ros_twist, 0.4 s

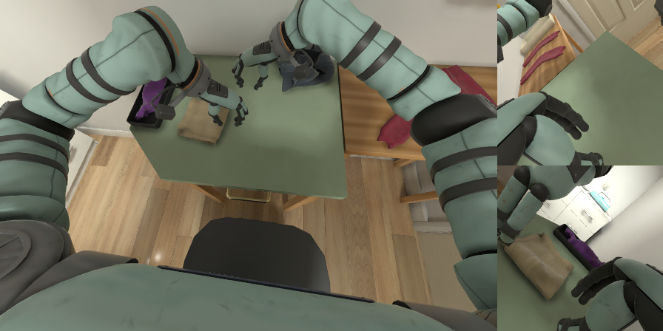R 556 63 857, 0 18 -98, 5 98 18, 28, tips 13 19 104, 18 60 105, 4 60 105. L 436 99 856, -2 9 -100, -22 97 10, 28, tips 13 -19 104, 17 -60 105, 3 -60 105. Base. Camera 209 5 1202, 33 8 -94, 13 -99 -4

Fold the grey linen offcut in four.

right_twist: {linear: {x: 0.000, y: 0.006, z: 0.000}, angular: {x: 0.00, y: 0.00, z: 0.00}}
right_gripper: {position: 0.028}
right_thumb: {thumb_x: 0.000, thumb_y: 0.000, thumb_z: 0.000}
right_index: {index_x: 0.000, index_y: 0.000, index_z: 0.000}
right_middle: {middle_x: 0.000, middle_y: 0.000, middle_z: 0.000}
left_twist: {linear: {x: 0.001, y: 0.007, z: 0.000}, angular: {x: -0.01, y: 0.00, z: 0.00}}
left_gripper: {position: 0.029}
left_thumb: {thumb_x: 0.000, thumb_y: 0.000, thumb_z: 0.000}
left_index: {index_x: 0.000, index_y: 0.000, index_z: 0.000}
left_middle: {middle_x: 0.000, middle_y: 0.000, middle_z: 0.000}
cmd_vel: {linear: {x: 0.000, y: -0.041}, angular: {z: -0.005}}
